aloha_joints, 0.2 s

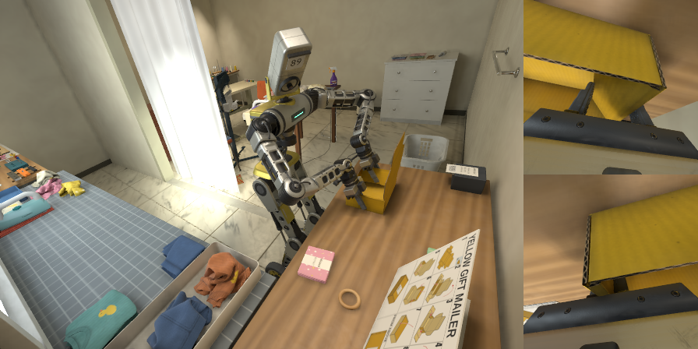R joints 52 27 -82 105 27 -81 77, 450 -59 22, 48 2 -88, -4 100 0, 9. L joints 82 42 -116 117 35 -66 98, 442 160 43, 50 2 -86, -5 100 0, 57. Torso joints 418. Base. Camera 710 -952 773, -59 62 -52, 78 61 -15
[1.425, 0.735, -2.023, 2.043, 0.619, -1.148, 1.709, 0.52, 0.900, 0.465, -1.438, 1.830, 0.464, -1.418, 1.335, 0.09, 0.418, 0.000, 0.000, 0.000]

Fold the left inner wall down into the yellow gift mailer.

[1.393, 0.744, -2.035, 2.014, 0.581, -1.113, 1.703, 0.43, 0.892, 0.463, -1.448, 1.825, 0.431, -1.404, 1.349, 0.08, 0.418, 0.000, 0.000, 0.000]
